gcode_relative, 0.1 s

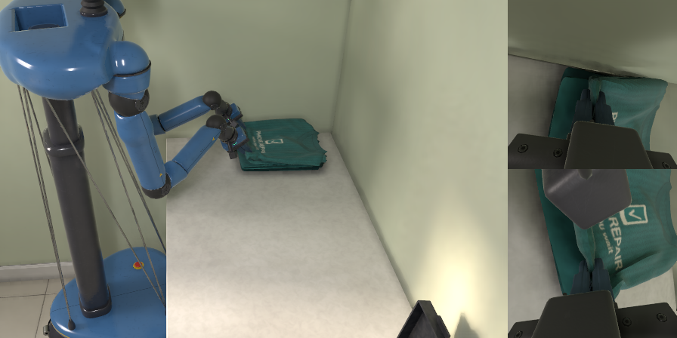R 541 34 872, 63 20 -75, 78 -17 61, 7. L 578 216 871, 63 20 -75, 78 -16 61, 7. Base. Camera -80 -1617 2049, 30 76 -58, 94 -34 4

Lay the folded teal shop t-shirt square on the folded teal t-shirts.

T1 G91 G1 X-1.9 Y0.0 Z-0.6 A0.0 B0.0 C0.0 S4.6
T2 G91 G1 X-1.3 Y0.6 Z-0.5 A0.0 B0.0 C0.0 S0.0
